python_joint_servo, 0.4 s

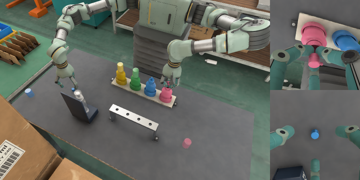R joints 82 46 -91 73 -123 98 38, 574 -364 62, 0 0 -100, -76 65 0, 77, tips 0 -47 146, 40 23 147, -40 23 146. L joints 115 39 -123 128 -106 78 15, 389 179 148, 0 0 -100, 71 -70 0, 8, tips 0 10 145, 11 -5 145, -11 -8 145. Torso joints 409. Base. Camera 1012 274 861, -56 -26 -79, -44 90 1
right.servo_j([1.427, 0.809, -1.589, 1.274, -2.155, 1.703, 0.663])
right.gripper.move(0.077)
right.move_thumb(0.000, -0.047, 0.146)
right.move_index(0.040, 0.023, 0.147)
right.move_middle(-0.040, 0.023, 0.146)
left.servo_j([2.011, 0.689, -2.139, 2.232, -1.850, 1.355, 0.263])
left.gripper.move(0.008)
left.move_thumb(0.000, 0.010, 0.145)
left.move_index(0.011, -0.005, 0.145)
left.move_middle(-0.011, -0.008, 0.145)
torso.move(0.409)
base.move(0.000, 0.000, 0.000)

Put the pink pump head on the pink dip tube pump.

right.servo_j([1.427, 0.810, -1.589, 1.277, -2.155, 1.703, 0.664])
right.move_thumb(0.000, -0.047, 0.147)
right.move_index(0.041, 0.023, 0.146)
left.servo_j([2.011, 0.690, -2.139, 2.239, -1.852, 1.357, 0.271])
left.gripper.move(0.020)
left.move_thumb(0.000, 0.018, 0.145)
left.move_index(0.016, -0.009, 0.145)
left.move_middle(-0.017, -0.012, 0.145)
